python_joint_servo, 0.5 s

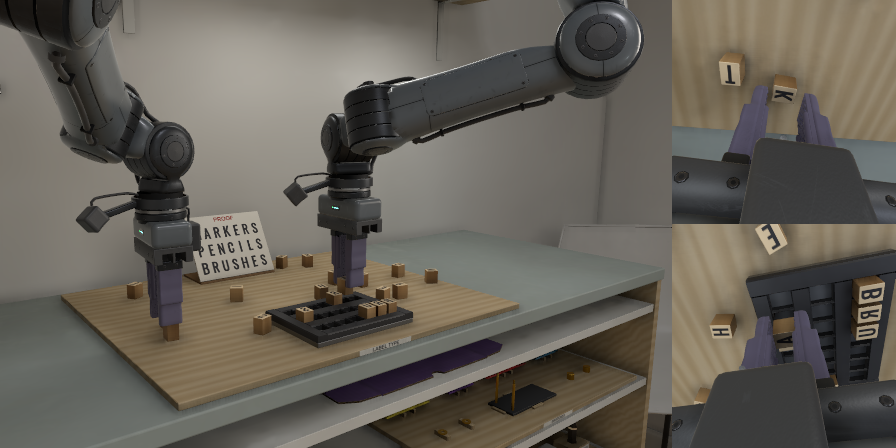R joints -21 -2 -41 93 53 -71 76, 215 -45 60, 0 0 -100, -100 -1 0, 19. L joints -13 29 -24 97 -50 -63 -16, 255 226 48, 0 0 -100, -100 8 0, 29. Torso joints 761. Base. Camera -478 503 296, 79 -59 -17, -60 -80 0
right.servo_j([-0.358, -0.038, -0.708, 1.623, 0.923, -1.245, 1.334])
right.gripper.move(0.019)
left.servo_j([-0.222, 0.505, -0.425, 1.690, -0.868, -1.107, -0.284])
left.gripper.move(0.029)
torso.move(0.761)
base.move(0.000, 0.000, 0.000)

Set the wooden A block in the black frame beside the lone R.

right.servo_j([-0.377, -0.086, -0.632, 1.560, 0.826, -1.177, 1.354])
right.gripper.move(0.034)
left.servo_j([-0.203, 0.515, -0.472, 1.644, -0.793, -1.073, -0.324])
left.gripper.move(0.013)
